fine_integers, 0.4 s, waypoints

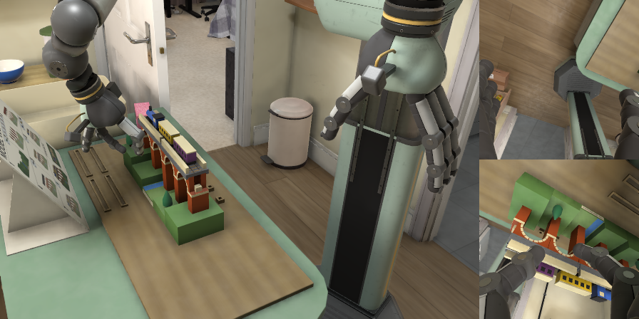R 553 -283 227, -38 12 -92, 19 -96 -21, 29, tips 0 -24 145, 23 103 129, 0 22 146, -23 100 132. L 563 254 444, 0 0 -100, 0 -100 0, 126, tips 0 76 145, 23 -74 147, 0 -74 147, -23 -74 147. Base. Camera 1055 432 729, -66 -54 -53, -65 76 2
55315,-28321,22667,-28996,-3429,5558,2918,0,-2445,14461,2303,10268,12908,0,2243,14638,-2303,10001,13158,56300,25406,44376,-31403,2,34,12610,0,7575,14486,2303,-7408,14653,0,-7408,14653,-2303,-7409,14653,0,0,0

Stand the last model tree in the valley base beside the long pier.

55710,-28452,23282,-28977,-3438,5577,2939,0,-2491,14458,2303,10224,12944,0,2199,14636,-2303,10220,12962,56280,25370,44386,-31410,4,28,12610,0,7575,14485,2303,-7409,14653,0,-7409,14653,-2303,-7409,14653,19,-12,0
